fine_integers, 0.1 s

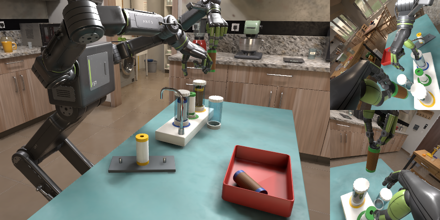R 516 29 233, -1 31 -95, 89 44 13, 62, tips 15 8 125, 24 85 125, 6 85 125, -10 39 64, -22 40 59. L 562 149 321, 4 -12 -99, -36 92 -13, 7, tips 15 -33 124, 24 -55 125, 7 -54 125, -10 -43 56, -22 -42 51. Base. Camera 684 -932 432, -27 90 -35, 96 29 1
51634,2921,23282,-15311,-25193,-3871,6198,1500,821,12459,2357,8495,12510,595,8542,12481,-954,3883,6385,-2179,3967,5874,56209,14930,32128,-5793,30621,-2041,653,1546,-3294,12436,2394,-5495,12528,672,-5400,12517,-1047,-4291,5565,-2187,-4161,5110,0,0,0

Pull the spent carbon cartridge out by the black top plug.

52892,3185,26100,-15423,-23354,-5895,6190,1508,833,12462,2331,8487,12511,591,8557,12480,-1008,3917,6461,-2079,3867,5974,56548,14152,31873,-5690,30090,-4576,0,1654,-4572,12040,2257,-4950,12323,614,-4781,12208,-1026,-4280,5564,-2141,-4156,5114,-21,-3,-4
